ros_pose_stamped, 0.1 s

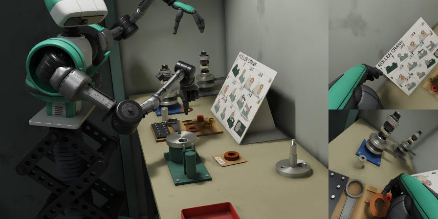R 463 108 91, 1 2 -100, 2 100 2, 33, tips 15 10 124, 15 73 125, 6 44 65, -10 41 58, -22 41 52. L 480 295 384, 0 -1 -100, -100 1 0, 96, tips 15 12 123, 21 -106 124, 4 -106 125, -13 -107 122, -28 -104 102. Base. Camera 581 -1564 660, -12 94 -32, 99 10 -8
right_pose: {position: {x: 0.4632, y: 0.1076, z: 0.0905}, orientation: {x: 0.009, y: 1.000, z: 0.010, w: 0.005}}
right_gripper: {position: 0.0334}
right_thumb: {thumb_x: 0.0148, thumb_y: 0.0102, thumb_z: 0.1242}
right_index: {index_x: 0.0152, index_y: 0.0731, index_z: 0.1251}
right_middle: {middle_x: 0.0060, middle_y: 0.0441, middle_z: 0.0649}
right_ring: {ring_x: -0.0096, ring_y: 0.0411, ring_z: 0.0578}
right_little: {little_x: -0.0215, little_y: 0.0408, little_z: 0.0525}
left_pose: {position: {x: 0.4801, y: 0.2947, z: 0.3840}, orientation: {x: 0.704, y: -0.711, z: 0.005, w: 0.002}}
left_gripper: {position: 0.0960}
left_thumb: {thumb_x: 0.0151, thumb_y: 0.0120, thumb_z: 0.1231}
left_index: {index_x: 0.0211, index_y: -0.1057, index_z: 0.1242}
left_middle: {middle_x: 0.0040, middle_y: -0.1062, middle_z: 0.1253}
left_ring: {ring_x: -0.0125, ring_y: -0.1069, ring_z: 0.1216}
left_little: {little_x: -0.0281, little_y: -0.1044, little_z: 0.1022}
base: {forward: 0.0000, left: 0.0000, turn_left: 0.000}

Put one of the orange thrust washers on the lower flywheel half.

right_pose: {position: {x: 0.4644, y: 0.0624, z: 0.1210}, orientation: {x: 0.052, y: 0.999, z: 0.008, w: 0.001}}
right_gripper: {position: 0.0186}
right_thumb: {thumb_x: 0.0150, thumb_y: 0.0182, thumb_z: 0.1238}
right_index: {index_x: 0.0155, index_y: 0.0659, index_z: 0.1238}
right_middle: {middle_x: 0.0060, middle_y: 0.0441, middle_z: 0.0648}
right_ring: {ring_x: -0.0106, ring_y: 0.0430, ring_z: 0.0569}
right_little: {little_x: -0.0212, little_y: 0.0409, little_z: 0.0524}
left_pose: {position: {x: 0.4801, y: 0.2944, z: 0.3840}, orientation: {x: 0.704, y: -0.711, z: 0.005, w: 0.001}}
